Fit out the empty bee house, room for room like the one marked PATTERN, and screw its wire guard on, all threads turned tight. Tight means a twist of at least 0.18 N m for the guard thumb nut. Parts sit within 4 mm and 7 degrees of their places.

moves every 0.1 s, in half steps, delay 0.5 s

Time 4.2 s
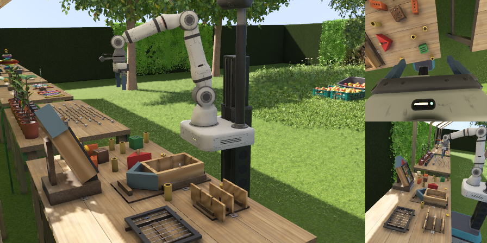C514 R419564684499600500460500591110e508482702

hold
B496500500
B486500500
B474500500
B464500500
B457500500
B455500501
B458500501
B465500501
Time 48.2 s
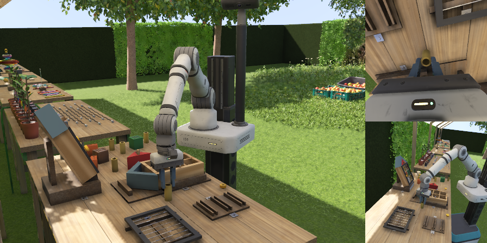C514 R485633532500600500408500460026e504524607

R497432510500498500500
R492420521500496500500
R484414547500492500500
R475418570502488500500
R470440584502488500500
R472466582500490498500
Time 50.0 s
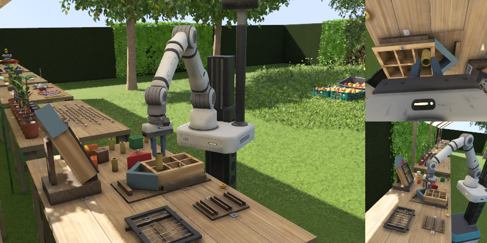C514 R475611557500600500414501449026e503502629

R500504500
R500510502
R500520502
R500524502
R502516500
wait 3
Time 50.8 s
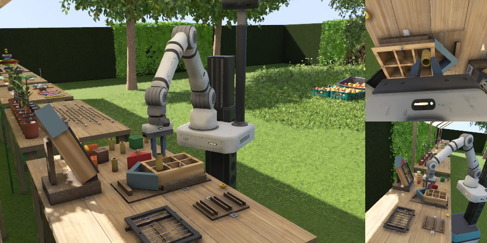C514 R475614557500600500414501449026e503503628

R498522498
R498544496
R498550498
R500538500
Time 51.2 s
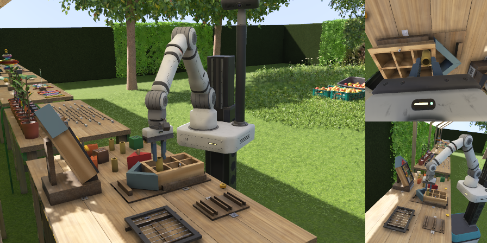C514 R476616557500600500414501449026e502503627

R500522502
R500510498500500500512
hold
hold
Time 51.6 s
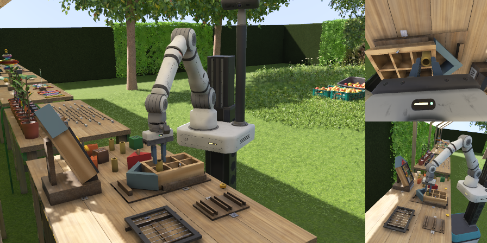C514 R475622556500600501414501449026e501507624

hold
hold
hold
hold
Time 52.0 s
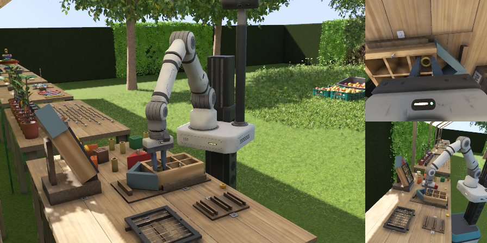C514 R475626556500600501414501449027e500508622

hold
R491486509500500500507
R478474520
R458476538500502500500
R439484552500504500500
R419492571500506500500
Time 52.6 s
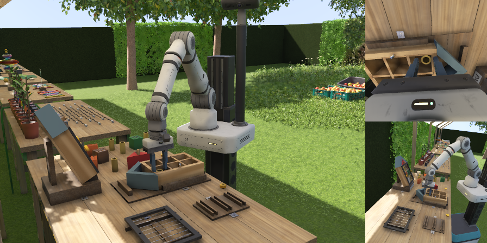C514 R475626556500600501414501449038e500508622

R406492583500506500500
R401494589500508500500
R401494587500508500500
R404494585500508502500
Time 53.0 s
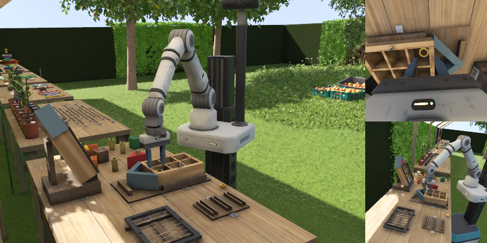C514 R469622562501600501414501450045e497505628

R408494582500506502500
R419496573500506502500
R428498561
R441504551502504500500
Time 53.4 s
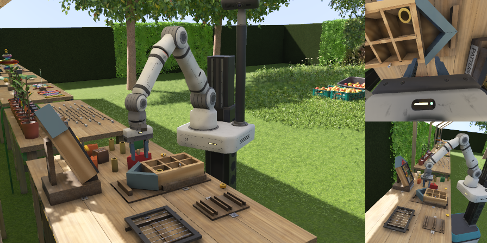C514 R446621582501600500411501455045e488502638

R454512540
R474520524
R491524511
R500516502
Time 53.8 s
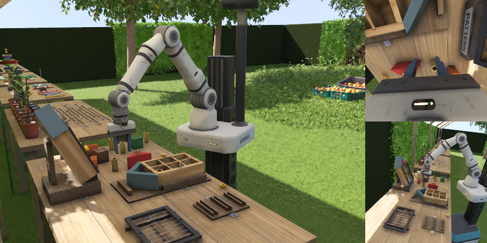C514 R430620596500600499409500459045e480501646

hold
hold
hold
hold
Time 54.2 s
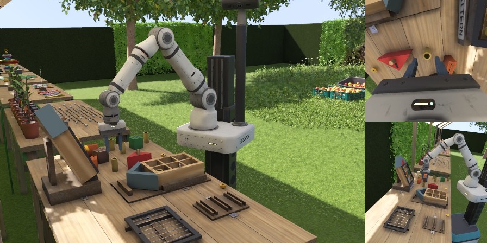C514 R421623603501600500408501460045e475504647

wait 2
R498518502
R496534502
R496538500
R500528500
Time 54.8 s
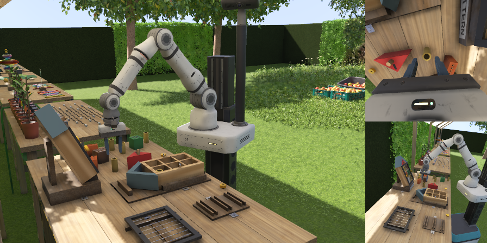C514 R421624603500600500408500460045e475504647

R502518500
R500510500
hold
hold
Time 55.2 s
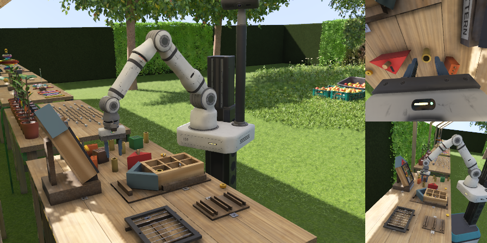C514 R421631603500600501408501460045e472507645

R500500500500500500460
R500500500500500500460
R500500500500500500460
R500498502500500500465
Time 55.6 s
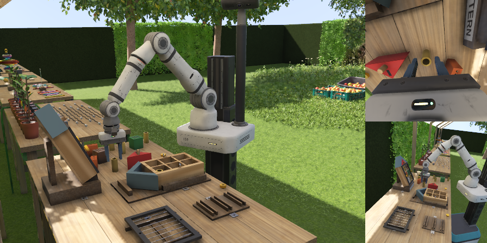C514 R421633603500600500408500460045e471508644

hold
R502500500
hold
R500500500
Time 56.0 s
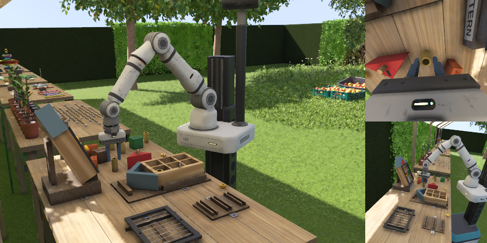C514 R421633603500600500408500460027e471508644

hold
hold
hold
R502482498
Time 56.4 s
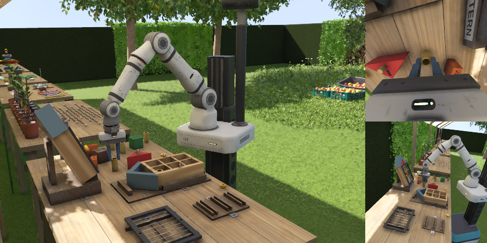C514 R421633603500600500408500460026e471508644

R504460496
R515442489
R528434479500498500500
R550432461500496500500
R571436447500494500500
R587446434500494500500
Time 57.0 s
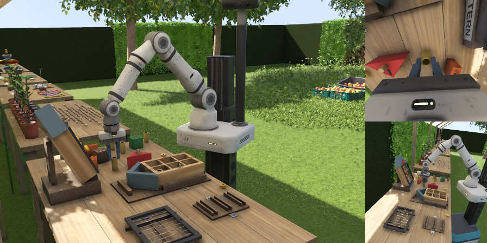C514 R421629603500600500408500460026e473506645

R593458428500494500500
R595470427500494498500
R595476427500492498500
R593482430500492498500
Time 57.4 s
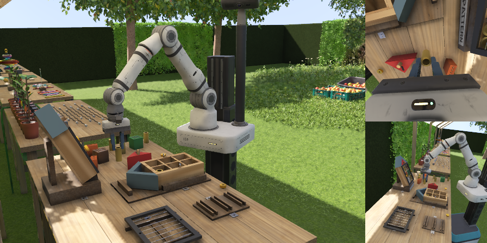C514 R432615595500600500410500457026e484499646

R586486436498494498500
R576492443498496500500
R565498450500496500500
R552508461
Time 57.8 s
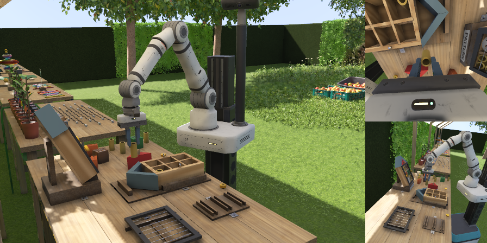C514 R452608580500600501412500453026e495496642

R537518471500498498500
R519524486
R507524495
R500516500
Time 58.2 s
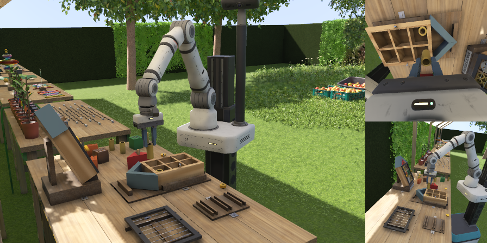C514 R470606566500600501414500449026e502497637

hold
hold
hold
hold
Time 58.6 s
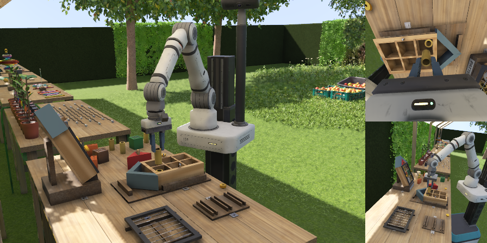C514 R474610563501600501414501449026e503499633

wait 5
R500506500498500502500
R500512500
R500520500
R500524500
R500518500
hold
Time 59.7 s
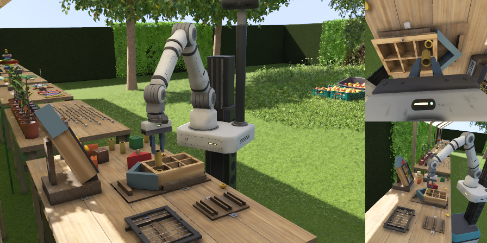C514 R474611564501600501414501449026e503499633

hold
hold
R490522497
R482542494
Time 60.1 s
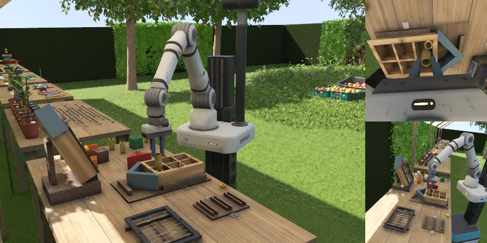C514 R474616563500600500414500449026e502500631

R486550495
R496540500
R500524502
R500510502500500500512
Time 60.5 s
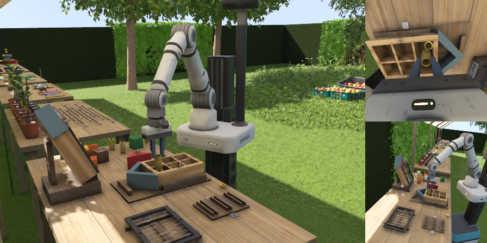C514 R473617563500600500414500449026e501501630

hold
hold
hold
hold
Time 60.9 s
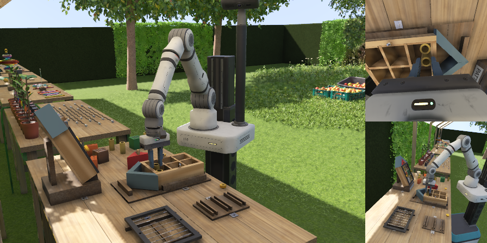C514 R471626563500600500414500449026e499505626

hold
R492484503500500502507
R481470510
R461468526
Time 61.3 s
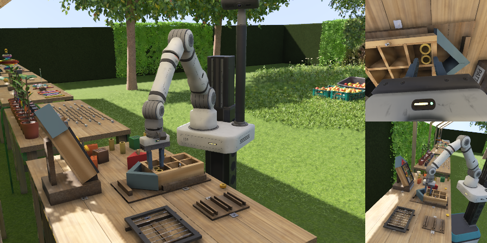C514 R471626563500600500414500449038e499506626

R438478542500502498500
R414488556
R399494565500504500500
R393498570500506500500
R391498570
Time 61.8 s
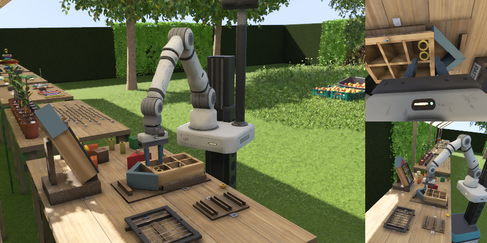C514 R466621567499600500414499449045e498503629

R391500570500504500500
R393498570500506502500
R393498572502506502500
R391498570502504500500
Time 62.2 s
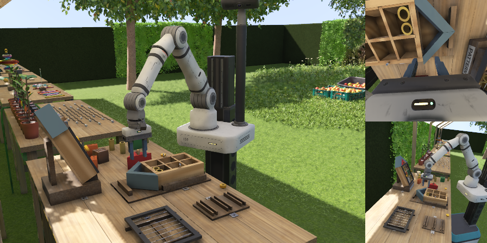C514 R447620578500600500413500452045e488502637

R391500570500504500500
R393500570500506502500
R397500569
R404500561500504500500
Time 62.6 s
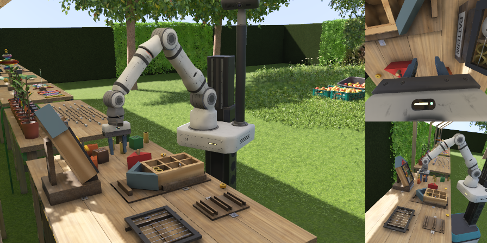C514 R423619593500600500411500455045e477504643

R415500554500504500500
R425502549
R440506541502502502500
R453514532
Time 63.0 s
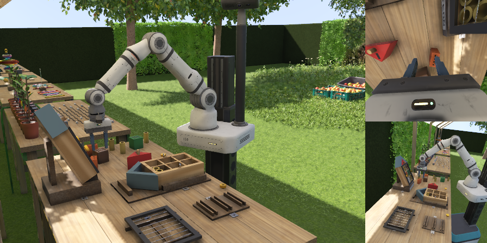C514 R400619608500600500409500458045e465510650

R472522517
R489524507
R500514500
hold
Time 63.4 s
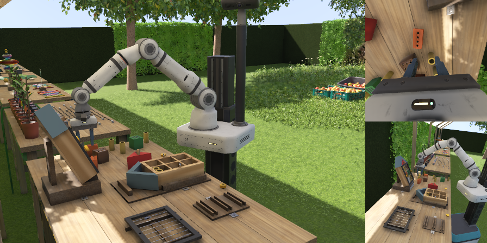C514 R384620619500600500409500460045e456516654

hold
R500500500
hold
hold
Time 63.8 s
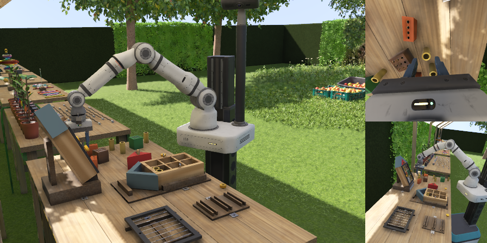C514 R380624621500600500408500460045e453519655

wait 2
R500516502
R500534502
R500538502
R500530502
R500518502
R500510500
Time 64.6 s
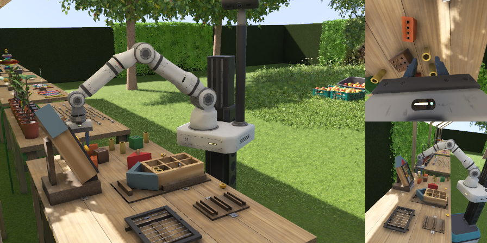C514 R380624621500600500408500460045e453520655

hold
R500500500
R500500500498500500460
R500500500500500500460
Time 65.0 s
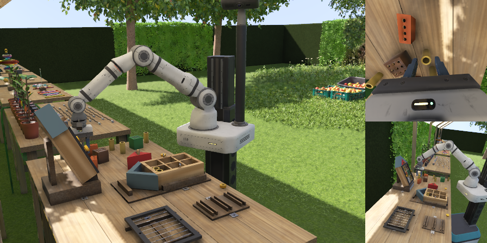C514 R380632622500600500408500460045e451523654

R500498500500500500460
R500498500500500500462
hold
hold
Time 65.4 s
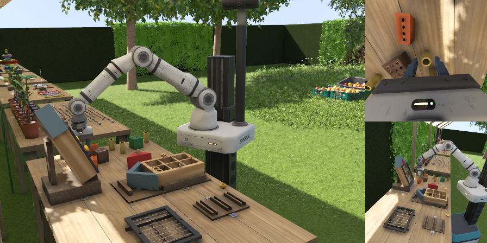C514 R380633621500600500408500460045e450523654

hold
hold
R502482500
R502462498
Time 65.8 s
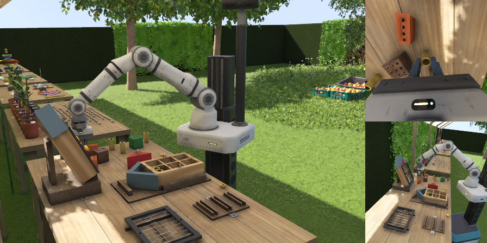C514 R380632621500600500408500460027e450523654

R509440495
R519430488
R545424474500498500500
R568426458
R587442448500498498500
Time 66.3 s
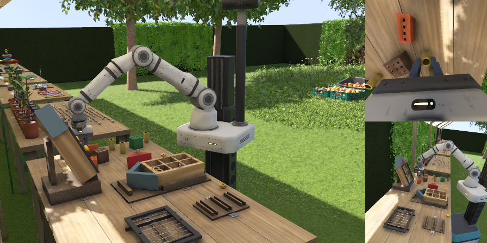C514 R380629621500600500408500460027e452521654

R600464441500496498500
R604482438
R607490436500496500500
R607494436500496498500
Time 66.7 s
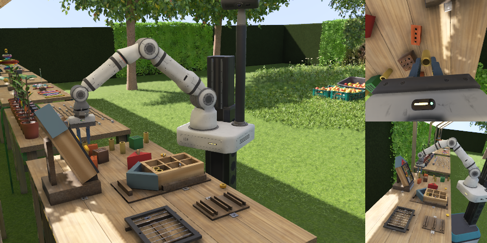C514 R389613616499600500409499459027e461511654

R607494436500494498500
R605494436
R606494438500496500500
R604494438498496500500
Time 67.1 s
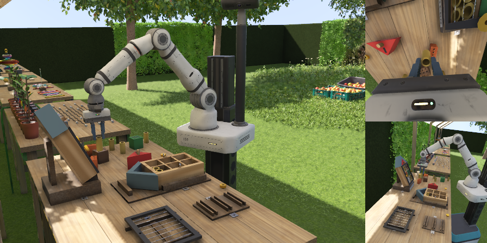C514 R411608603499600500410500457027e475502650

R605494436498496498500
R605494436500496498500
R604494438500496500500
R600494441500496500500
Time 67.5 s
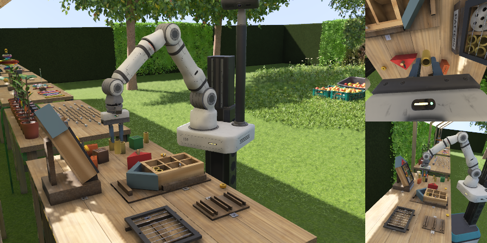C514 R434607589500600501411500454027e487498646

R592496444500496498500
R581498451
R570502456498498500500
R555510467498498500500
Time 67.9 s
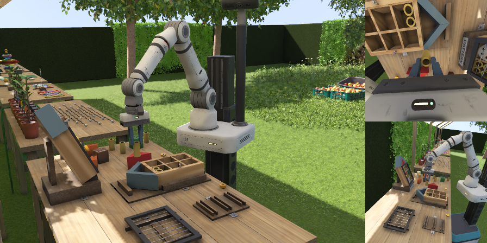C514 R456606576500600500413500451027e497496641

R538518478
R519524488
R506524497
hold
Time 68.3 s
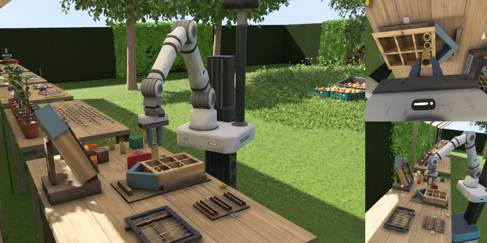C514 R475606565500600500414500449027e504496637

R500504500
R500500500
hold
hold
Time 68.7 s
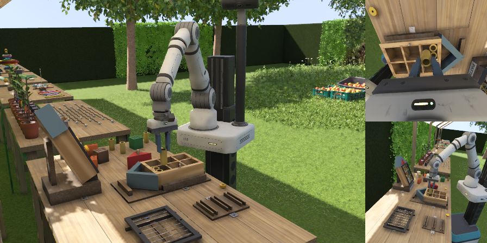C514 R480610562500600500414500449027e506498633

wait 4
R500504500
R500512500
R500522500
R500524500
R502516500
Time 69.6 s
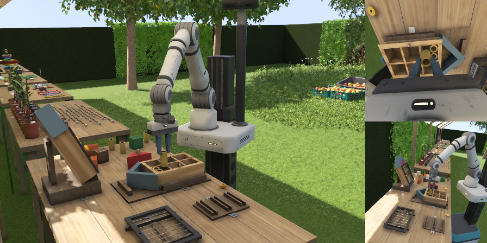C514 R480611562500600500414500449027e505499633

hold
hold
R500500502
R500504500
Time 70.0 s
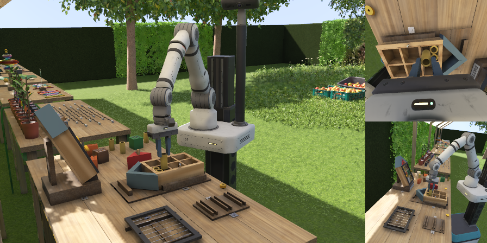C514 R480615562500600500414500449027e505500631

R505522492
R511542487
R509546489
R504540496
R500524500
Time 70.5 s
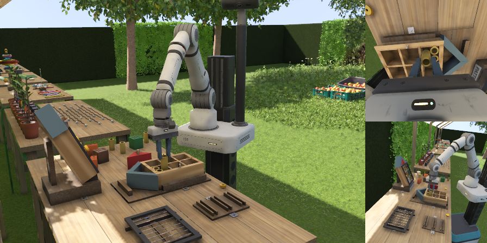C514 R480616562500600500414500449027e505500631

R500510502500500500511
hold
hold
hold
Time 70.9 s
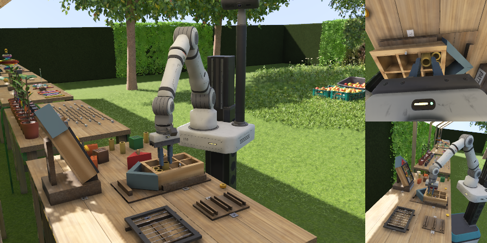C514 R482625560500600500414500449027e504504625

hold
hold
R495486510500500500507
R488476521
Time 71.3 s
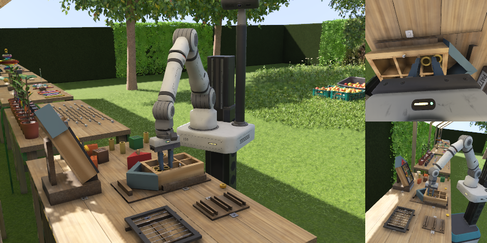C514 R482626560500600500414500449038e504505625

R476476542
R464486563500502500500
R450492586
R440494601500504500500
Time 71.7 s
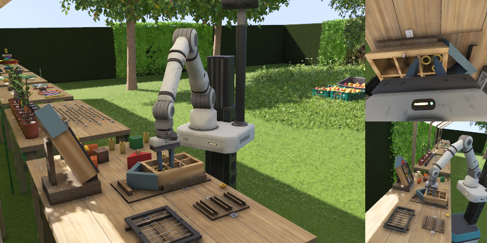C514 R481624561500600500414500449045e504504626

R435496608500504500500
R435498610500504500500
R435496608502504500500
R435496608502504500500
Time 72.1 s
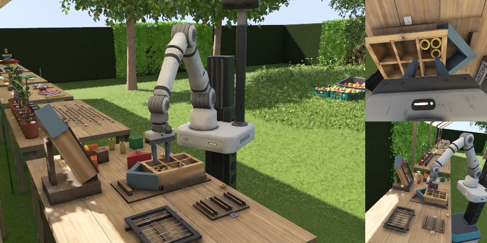C514 R474622573500600500414500450045e501499634

R435496610502504500500
R435496610502504500500
R433496608500504502500
R433498608500504502500
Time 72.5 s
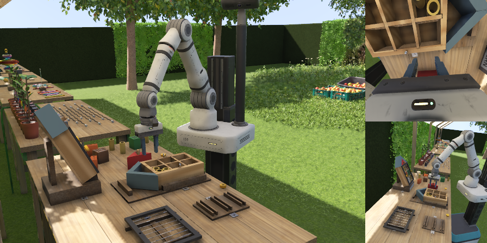C514 R460621597501600499412500452045e496494647

R433496610502504500500
R435496608502504500500
R438496603502504500500
R441498595502504502500
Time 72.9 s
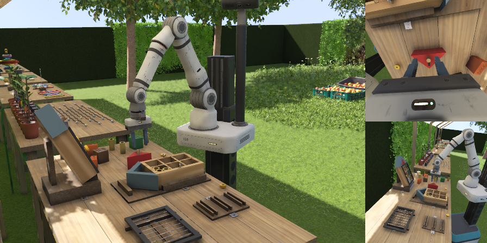C514 R445620620501600499411500455045e491491658

R446498585
R453500574502502500500
R462506561
R472514546500502500500
